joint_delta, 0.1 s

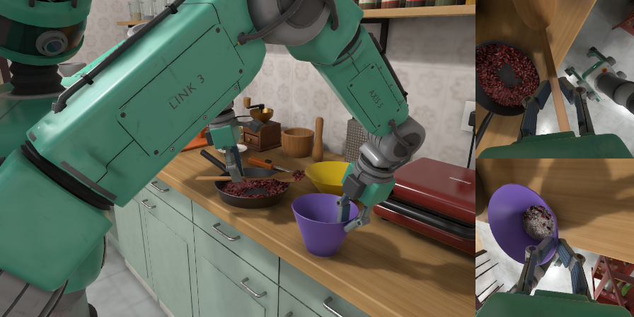R joints 132 -12 13 83 25 -50 -12, 550 -50 95, -8 34 -94, 21 -92 -35, 7. L joints 124 46 62 131 -86 -65 51, 407 200 123, 21 -11 -97, -50 -87 -1, 16. Torso joints 293. Base. Camera 140 -589 469, 30 89 -34, 94 -33 -2

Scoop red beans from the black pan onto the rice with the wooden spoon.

R500500500499500499501493 L480455524477512512455484 B500500500
